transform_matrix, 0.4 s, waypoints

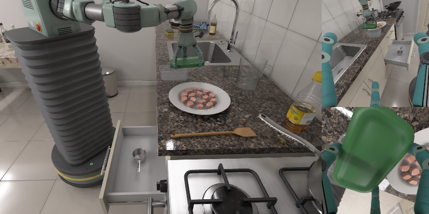R 369 -644 1019, 7 -7 -100, -70 -71 0, 124, tips 0 -72 147, 60 34 147, -59 34 147. L 477 31 1153, -26 -95 -16, -95 21 24, 142, tips 0 82 147, 71 -41 147, -71 -41 147. Camera -366 -1158 1377, 59 56 -58, 69 -73 0
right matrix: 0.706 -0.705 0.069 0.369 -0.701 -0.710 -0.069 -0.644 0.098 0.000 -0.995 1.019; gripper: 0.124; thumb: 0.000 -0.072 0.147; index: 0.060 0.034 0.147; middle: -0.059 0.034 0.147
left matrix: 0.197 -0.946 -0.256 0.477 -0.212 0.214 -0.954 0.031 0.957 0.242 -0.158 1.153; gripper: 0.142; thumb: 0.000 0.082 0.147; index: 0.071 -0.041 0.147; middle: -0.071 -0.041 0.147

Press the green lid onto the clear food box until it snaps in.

right matrix: 0.706 -0.704 0.069 0.350 -0.701 -0.710 -0.070 -0.639 0.098 0.001 -0.995 1.017; gripper: 0.109; thumb: 0.000 -0.060 0.149; index: 0.047 0.024 0.149; middle: -0.046 0.025 0.149
left matrix: 0.197 -0.946 -0.256 0.478 -0.211 0.214 -0.954 0.031 0.957 0.242 -0.158 1.153
